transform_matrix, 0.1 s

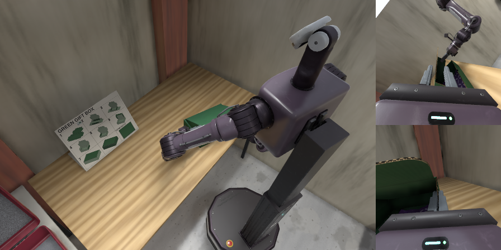R 443 -139 915, 100 -6 1, -6 -100 -7, 2. L 400 158 984, -1 -100 0, -54 0 -84, 28. Base. Camera -292 684 2073, 54 -34 -77, -52 -85 1
right matrix: -0.011 -0.055 0.998 0.443 -0.072 -0.996 -0.056 -0.139 0.997 -0.073 0.007 0.915; gripper: 0.002
left matrix: -0.842 -0.540 -0.009 0.400 0.009 0.002 -1.000 0.158 0.540 -0.842 0.003 0.984; gripper: 0.028
base: 0.000 0.000 0.000

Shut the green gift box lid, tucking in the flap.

right matrix: -0.016 -0.055 0.998 0.443 -0.077 -0.995 -0.056 -0.139 0.997 -0.078 0.011 0.916; gripper: 0.004
left matrix: -0.842 -0.540 -0.008 0.401 0.009 0.000 -1.000 0.158 0.540 -0.842 0.005 0.985
